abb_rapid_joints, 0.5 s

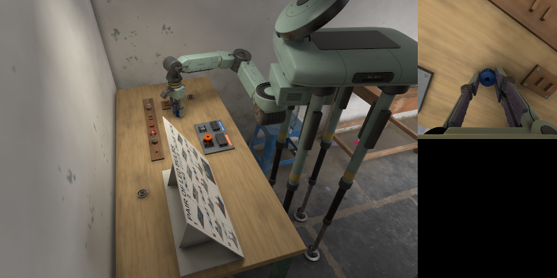R joints 79 101 -77 110 -75 98 -13, 643 -175 910, 0 0 -100, 72 -70 0, 29. Torso joints 600. Base. Camera 456 909 1657, 3 -76 -65, -100 -1 -3
MoveAbsJ [79.1,101.4,-77.2,109.7,-75.0,98.0,-12.9], vmax, fine, tool0;
g_MoveTo 28.6;
Set_torso [600.2];
Set_base [0.0,0.0,0.0];

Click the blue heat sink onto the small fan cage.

MoveAbsJ [80.0,103.8,-73.7,112.0,-70.9,99.5,-8.4], vmax, fine, tool0;
g_MoveTo 19.7;
